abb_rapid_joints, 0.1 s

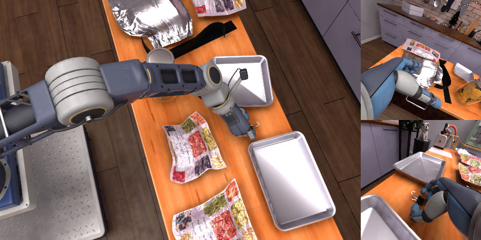R joints -2 66 8 66 103 -48 -18, 922 -181 10, 57 -1 -82, -1 -100 0, 19, tips 14 18 91, 14 62 92, 5 36 62, -8 34 56. L joints 49 12 -3 139 93 54 -62, 564 287 216, 46 -76 -46, -77 -60 22, 81, tips 13 10 103, 18 -89 104, 3 -89 105, -11 -90 102. Torso joints 539. Camera 651 -404 836, 10 34 -94, 95 -30 -1
T_ROB_R: MoveAbsJ [-1.6,66.1,8.1,65.5,102.7,-48.0,-18.2], vmax, fine, tool0;
T_ROB_R: g_MoveTo 18.6;
T_ROB_R: Set_thumb [13.8,17.8,91.0];
T_ROB_R: Set_index [14.0,61.8,91.6];
T_ROB_R: Set_middle [5.4,36.2,62.3];
T_ROB_R: Set_ring [-8.3,33.9,55.7];
T_ROB_L: MoveAbsJ [48.6,11.6,-2.8,138.6,93.1,53.7,-61.7], vmax, fine, tool0;
T_ROB_L: g_MoveTo 80.6;
T_ROB_L: Set_thumb [12.6,10.3,103.3];
T_ROB_L: Set_index [17.8,-89.0,104.3];
T_ROB_L: Set_middle [3.3,-89.5,105.3];
T_ROB_L: Set_ring [-10.6,-90.1,102.1];
Set_torso [538.9];

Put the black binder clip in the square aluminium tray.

T_ROB_R: MoveAbsJ [-1.7,67.5,8.0,64.4,102.4,-47.8,-17.8], vmax, fine, tool0;
T_ROB_R: g_MoveTo 19.6;
T_ROB_R: Set_thumb [13.8,17.6,91.2];
T_ROB_R: Set_index [14.1,62.0,91.7];
T_ROB_R: Set_middle [5.4,36.2,62.4];
T_ROB_R: Set_ring [-8.3,33.9,55.8];
